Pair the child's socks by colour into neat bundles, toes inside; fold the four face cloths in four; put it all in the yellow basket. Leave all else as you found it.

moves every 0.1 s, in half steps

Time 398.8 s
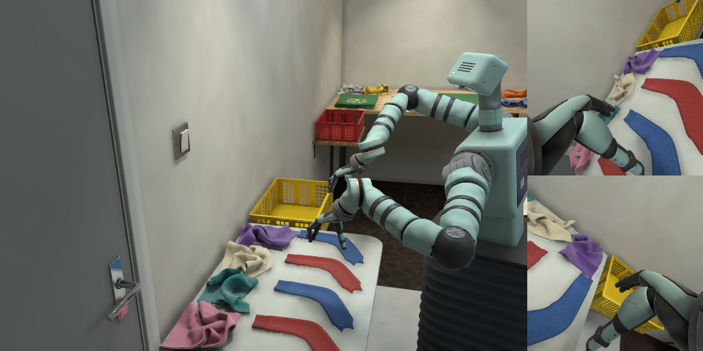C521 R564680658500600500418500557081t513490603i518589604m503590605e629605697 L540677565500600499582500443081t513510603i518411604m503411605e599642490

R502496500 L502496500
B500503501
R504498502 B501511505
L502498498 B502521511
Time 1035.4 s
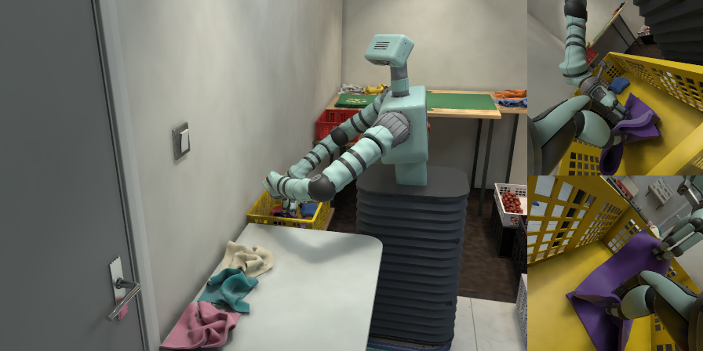C521 R524745733499600496471496404000t512536605i517549605m503548605e582670796 L516722707501600503471504405004t513469605i518453605m504452606e544661625

hold
hold
R502496504t503521490i500488495
R503496506t502512495i500494498m501499499
R505496506t501494499i500505500m500508500
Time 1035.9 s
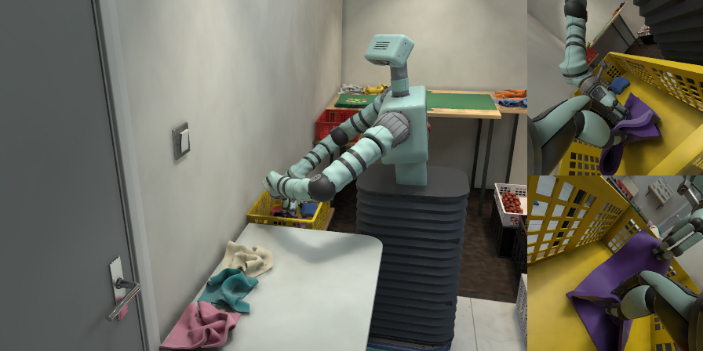C521 R524745734499600496471496404001t512535605i518549605m503548605e582670796 L515722707501600503470504405004t513469605i518453605m504452606e544661625

R505496508t501482500i500513500m500514500
R505496508t501479500i500515501m500514500
R505496506t500484500
R505496506t500493500i500504500m500503500
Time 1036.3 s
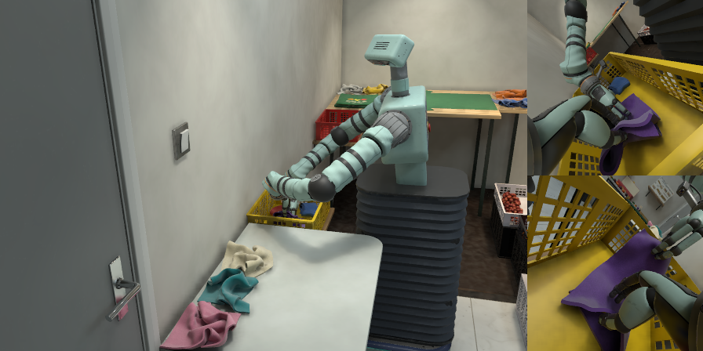C521 R524745735499600496471496404033t513517605i518563606m503563605e583670798 L515722707501600503470504405004t513469605i518453605m504452606e544661625

R503496508
R503496508
R505496506
R504496504t500501500
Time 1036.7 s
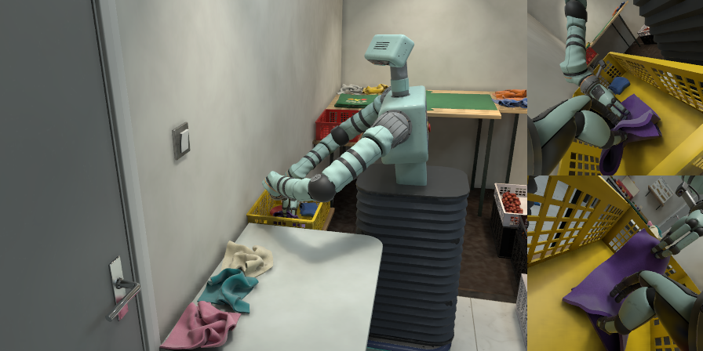C521 R525744736499600496471496405036t513515605i518563605m503563605e583670799 L515722707501600503470504405004t513469605i518453605m504452606e544661625

hold
hold
R502486502
R502476504e491482513
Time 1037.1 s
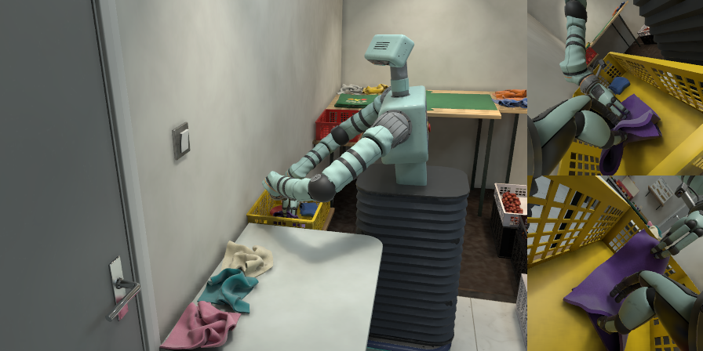C521 R525744736499600496471496404035t513516605i518563605m503563605e583670800 L515722707501600503470504405004t513469605i518453605m504452606e544661625

R505466508e492476519
R507460507502500500500
R505454512504500500500
R508452515506500497500
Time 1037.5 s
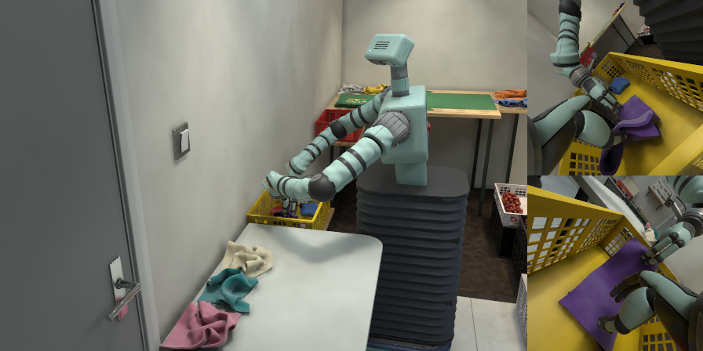C521 R525735738499600498470498405035t513516605i518563605m503563605e582663805 L516722707501600503470504405004t513469605i518453605m504452606e544661625

R508450517508500497500
R508450519508500497500
R508454521506500497500
R508462521506500497500
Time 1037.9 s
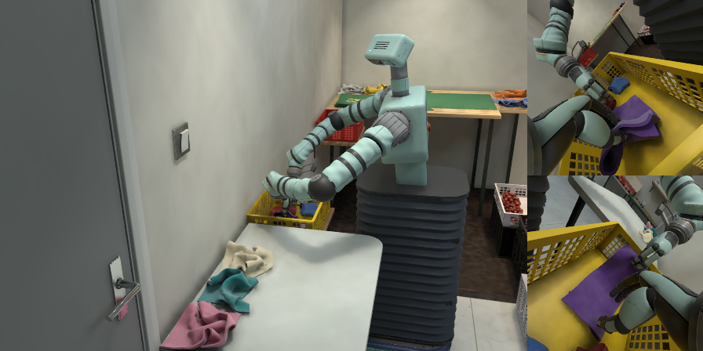C521 R527725743501600504470504405035t513516605i518563605m503563605e581655811 L515722707501600504470504405004t513469605i518453605m504452606e544661625

R506468517506500497500
R505476514
R505486508
hold
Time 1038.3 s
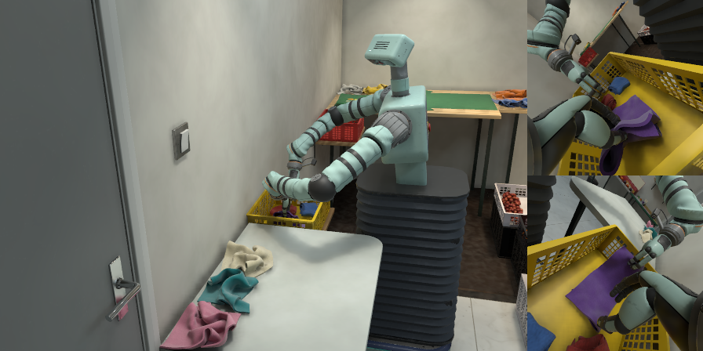C521 R528721746502600506470506405035t513516605i518563605m503563605e581651814 L515722707501600503470504405004t513469605i518453605m504452606e544661625

hold
R505492508502500500500 L502498502
R507488513 L504500504
R510484519502502500500 L505502506
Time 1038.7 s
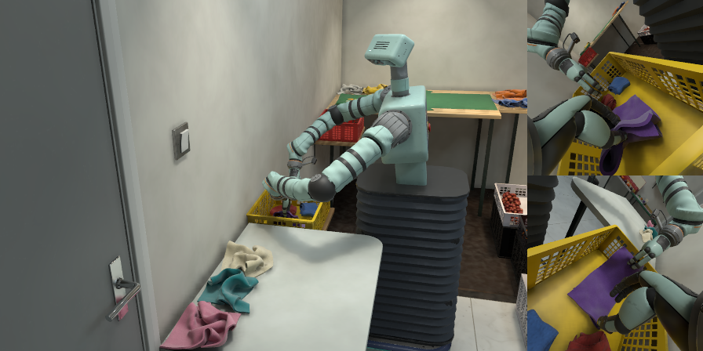C521 R528719747502600507470507405035t513516605i518563605m503563605e581650816 L516723707501600503470504405004t513469605i518453605m504452606e544661626

R515480525502502498500 L505504510
R516478533502502498500 L505506514
R516478535504504500500 L508506517
R518480536504504500500 L508504521
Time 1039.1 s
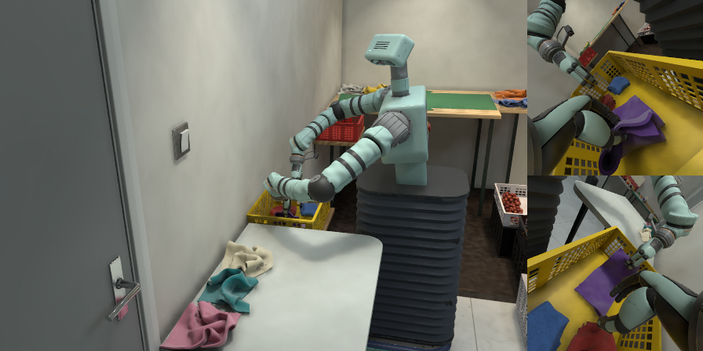C521 R531715754503600509468510406035t513516605i518563605m503563605e584646821 L517725710501600503470504405004t513469605i518453605m504452606e544663628

R518480536502504498500 L509504525
R520480538500506498500 L511504531
R520482538500506500500 L514506535
R518484534500506500500 L514508537
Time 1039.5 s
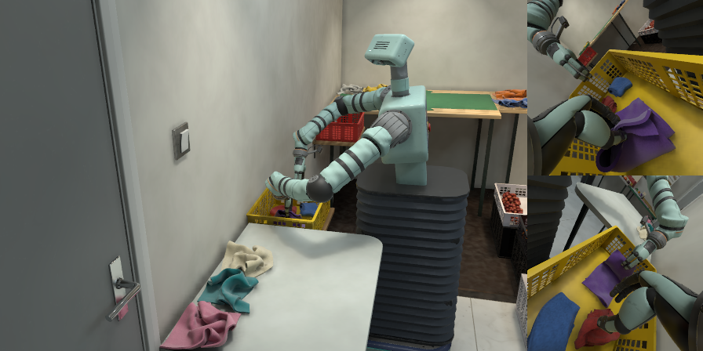C521 R535712763503599510464510407035t513516605i518563605m503563605e590642828 L519726717501600503470504405004t513469605i518453605m504452606e543665633

R515486529 L514510537
R512488523500502500500 L514514535
R510490517500502500500 L512520533
R505494512500502500500 L511524531
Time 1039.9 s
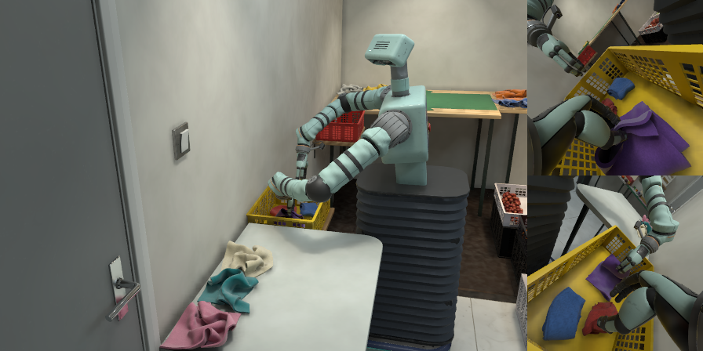C521 R538709768503599509462510408035t513516605i518563605m503563605e595640832 L521731725501600503470504405004t513469605i518453605m504452606e543668640

R503496506500502500500 L511526529
L511526525
L508522521
L508516517
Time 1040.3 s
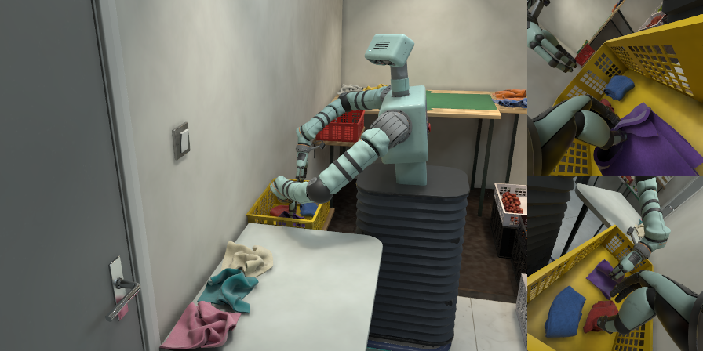C521 R538709769504599509461510408035t513516605i518563605m503563605e595640832 L523737731501600503470504405004t513469605i518453605m504452606e544672646

L505512514
L505506506
hold
hold
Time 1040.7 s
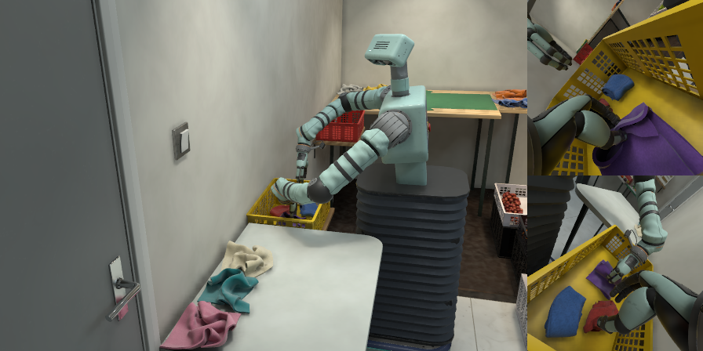C521 R538709769504599509461510408035t513516605i518563605m503563605e595640832 L524739733501600503471504405004t513469605i518453605m504452606e545673648

hold
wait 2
R502498498e494492499 L500496498
Re494492499
R502496498
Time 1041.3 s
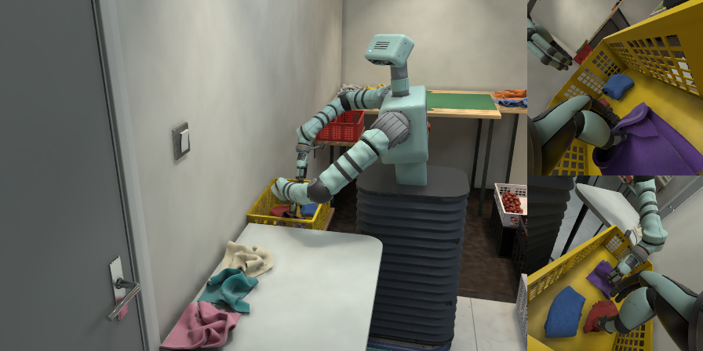C521 R538709769504599509461510408035t513516605i518563605m503563605e594638832 L523739732501600503471504405004t513469605i518453605m504452606e545673648

hold
hold
L504500502
L505504506
L507506507
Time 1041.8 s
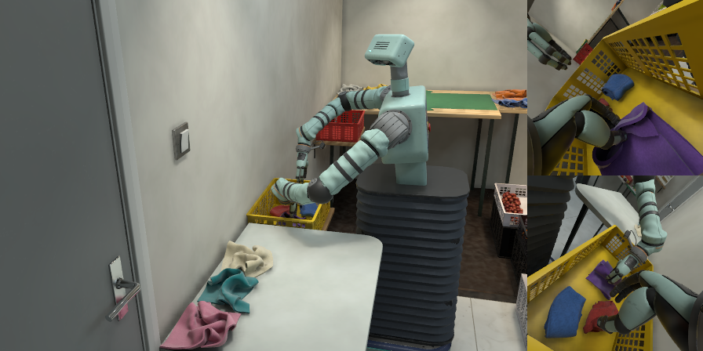C521 R538709769504599509461510408035t513516605i518563605m503563605e594638832 L524740733501600503470504405004t513469605i518453605m504452606e545673649

L507506507
L507506509
L507506509
L507506507
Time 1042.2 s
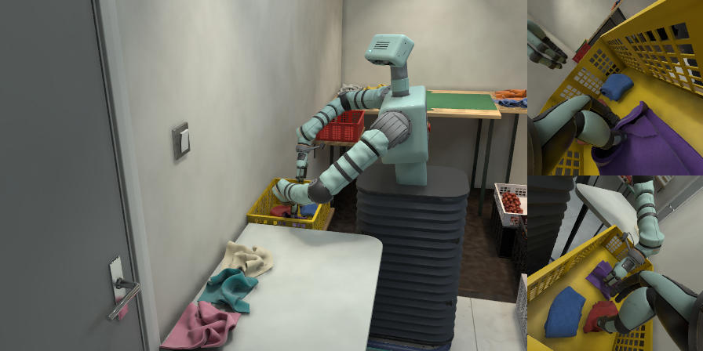C521 R538709769504599509461510408035t513516605i518563605m503563605e594638832 L525742735501600503470504405004t513469605i518453605m504452606e546675651

L505504506
hold
hold
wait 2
L502496502t502482492i499510495m500506497
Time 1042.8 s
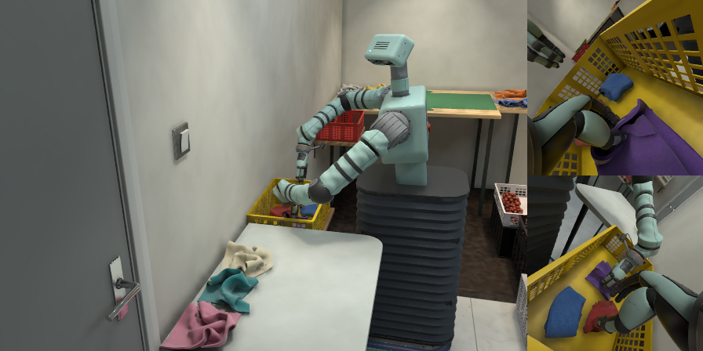C521 R538709769504599509461510408035t513516605i518563605m503563605e594638832 L525743736501600503470504405004t513469605i518453605m504452606e546675652

L504496504t501495497i500500498m500498499
L505496506t500510500i500488500m500488500
L505496506t500516500i500485500m500486500
L504496504t500517501i500486501m500488500
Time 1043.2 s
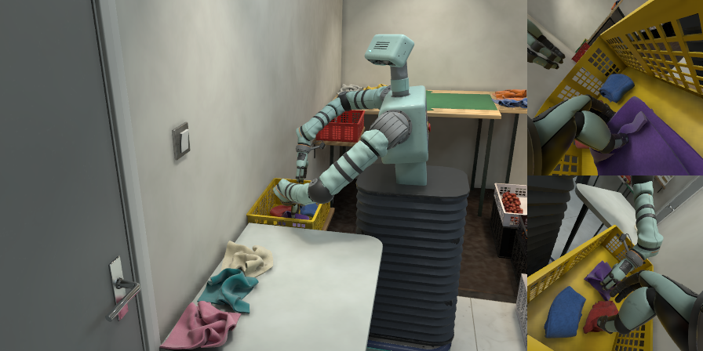C521 R538709769504599509461510408035t513516605i518563605m503563605e594638832 L526743737501600503471504405021t513476604i517443605m504442605e546675653

L504496504t500509500i500493500m500494500
L505496506i500498500m500498500
L505496506
L504496504
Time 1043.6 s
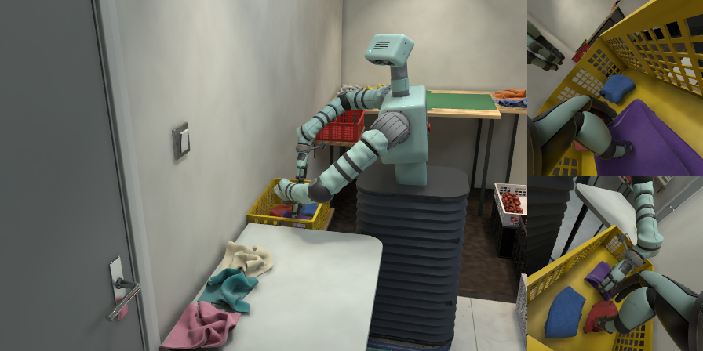C521 R538709769504599509461510408035t513516605i518563605m503563605e594638832 L527742739501600503470504405036t513485604i517436605m503436605e546675654

L504496504
L507496505
hold
L502496502
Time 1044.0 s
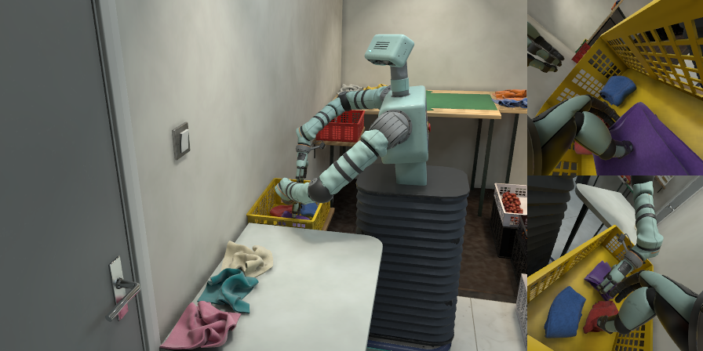C521 R538709769504599509461510408035t513516605i518563605m503563605e594638832 L527742740501600503471504405036t513485604i517436605m503436605e546675655

hold
hold
hold
L506494503
L511492509
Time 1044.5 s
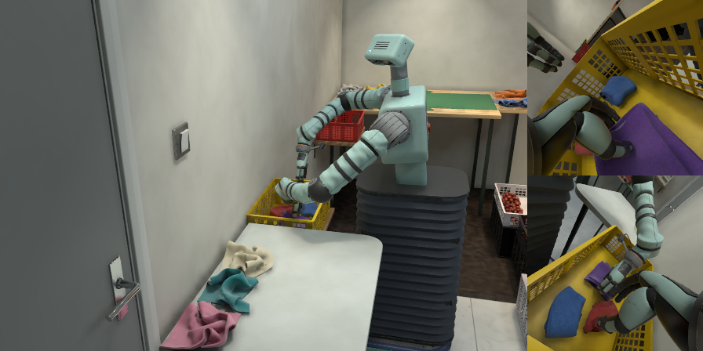C521 R538709769504599509461510408035t513516605i518563605m503563605e594638832 L528742740501600503471504404036t513485604i517436605m503436605e546675655

L513488511
L513484511
L509480507
L506474501
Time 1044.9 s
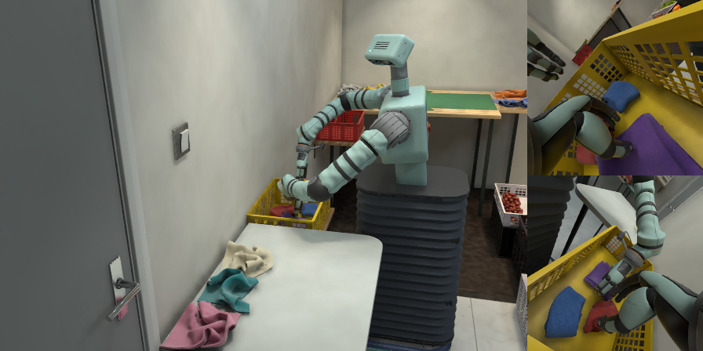C521 R538709769504599509461510408035t513516605i518563605m503563605e594638832 L530739743501600503470503405036t513485604i517436605m503436605e545674655

L504470498
L502470496e485482492
L502470496
L502470496
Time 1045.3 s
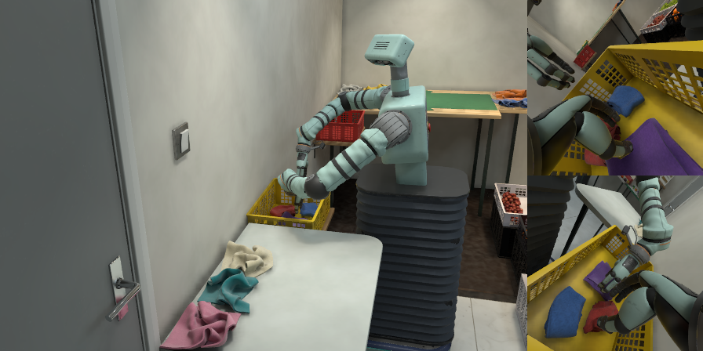C521 R538709769504599509461510408035t513516605i518563605m503563605e594638832 L530733742501600503471503404036t513485604i517436605m503436605e542671653

L502474496
L502480496
L502488496
hold
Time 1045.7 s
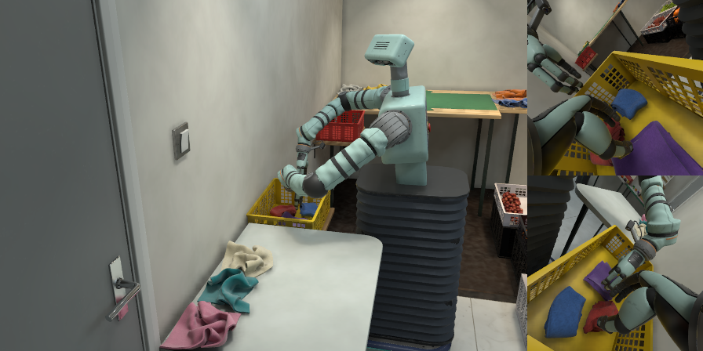C521 R538709769504599509461510408035t513516605i518563605m503563605e594638832 L530729742501600503471504404036t513485604i517436605m503436605e541669651

hold
R502488500498504500500 L500480496500498500500
R502478502496506502500 L497462492500496500500
R502468504494510503500 L497448486500494500500
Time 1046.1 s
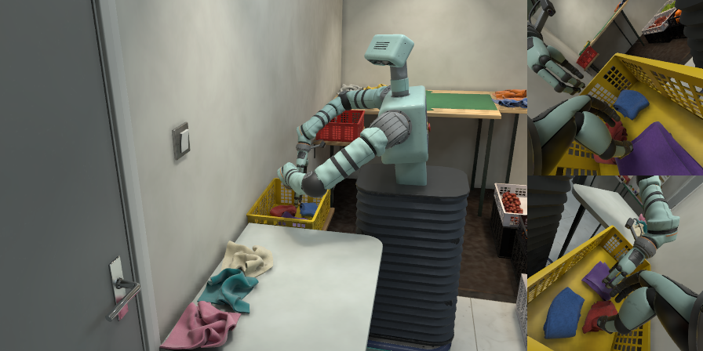C521 R538707769503600508459508409035t513516605i518563605m503563605e596637833 L529726741501600503472503404036t513485604i517436605m503436605e540667650

R502462504492512503500 L494438481500494500500
R502460504492514505500 L491434475500494500500
R502462504492516505500 L489434469500490500500
R500468500492520505500 L488440465500484498500
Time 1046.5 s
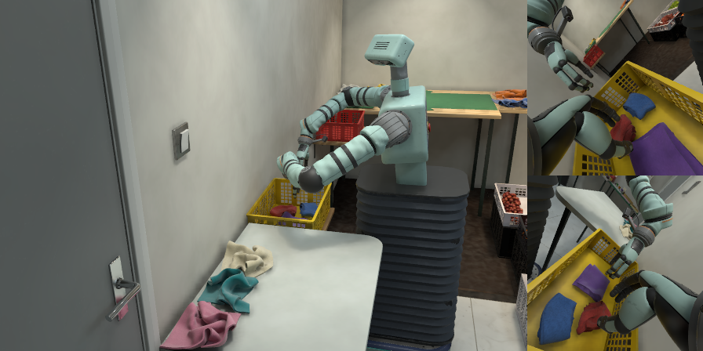C521 R538699770501600502449502414035t513516605i518563605m503563605e600633837 L527712736500600504478503402036t513485604i517436605m503436605e537660642

R500472498494522503500 L488446461500478498500
R500474498498524502500 L483450456500472500500
R498476496498526502500 L483452450500470500500
R497478494498528500500 L482456444500470498500
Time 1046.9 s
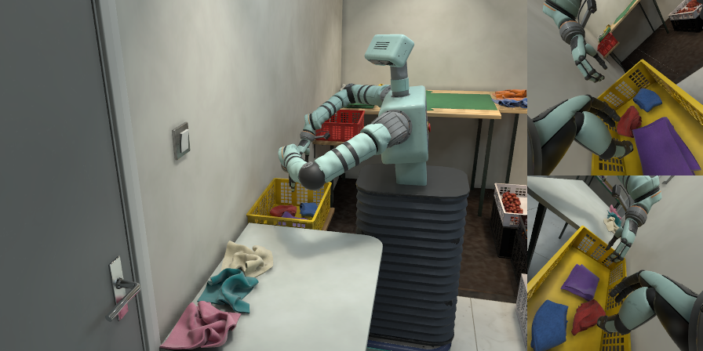C521 R537694770499600499433498425035t513516605i518563605m503563605e602631838 L523701726499600504499504400036t513485604i517436605m503436605e537652630

R497478492500528500500 L480458440500470498500
R497480490500526502500 L479462434500468500500
R497484488498526502500 L479466432500470500500
R497488488498524502500 L479474434500472500500
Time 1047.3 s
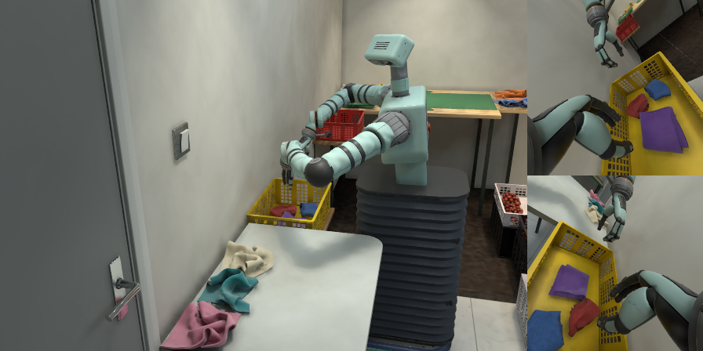C521 R536690768498600499419497441035t513516605i518563605m503563605e602630838 L518692712499600504523504403036t513485604i517436605m503436605e541644617

R495492490498522502500 L479480438498474500500
R497494492500518500500 L482484448498480500500
R499496492500512500500 L488490459500486500500
R500496496500506502500 L496494478
